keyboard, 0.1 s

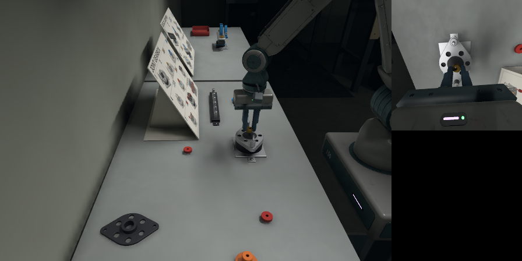R 166 482 759, -1 100 0, -100 -1 -3, 18. Camera 563, -1 55 84, 100 1 0

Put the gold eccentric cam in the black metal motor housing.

> f2 x18
